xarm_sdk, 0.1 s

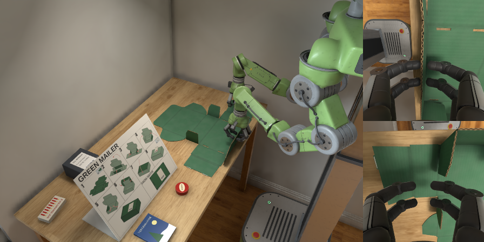R 449 -174 81, -3 6 -100, 3 100 6, 24, tips 19 -20 130, 18 20 131, -18 20 131, -18 -20 131. L 357 41 56, 0 0 -100, 100 -2 0, 9, tips 18 13 130, 18 -12 130, -18 -12 130, -18 13 130. Base. Camera 47 1112 1042, 39 -67 -63, -87 -49 -1
right.set_servo_cartesian([448.7, -173.7, 80.8, 176.3, -1.8, 178.6])
right.set_gripper_position(161)
right.move_thumb(18.5, -20.0, 130.4)
right.move_index(18.4, 19.9, 130.7)
right.move_middle(-18.4, 19.6, 130.5)
right.move_ring(-18.4, -19.9, 130.7)
left.set_servo_cartesian([356.7, 41.5, 55.6, 180.0, -0.1, 88.7])
left.set_gripper_position(62)
left.move_thumb(18.2, 13.3, 129.5)
left.move_index(18.4, -12.0, 129.9)
left.move_middle(-18.4, -12.0, 129.8)
left.move_ring(-18.4, 12.7, 129.8)
base.move(0.0, 0.0, 0.0)

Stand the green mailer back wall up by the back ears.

right.set_servo_cartesian([500.0, -154.7, 90.5, 179.8, -8.4, 178.5])
right.move_thumb(18.5, -19.3, 130.4)
right.move_index(18.4, 20.3, 130.8)
right.move_middle(-18.4, 19.8, 130.5)
right.move_ring(-18.4, -20.3, 130.6)
left.set_servo_cartesian([365.0, 44.8, 88.7, 180.8, -0.8, 92.3])
left.set_gripper_position(155)
left.move_thumb(18.1, 19.9, 130.7)
left.move_index(18.4, -19.7, 130.7)
left.move_middle(-18.4, -19.9, 130.5)
left.move_ring(-18.4, 20.0, 130.6)
base.move(0.1, 0.1, 0.0)
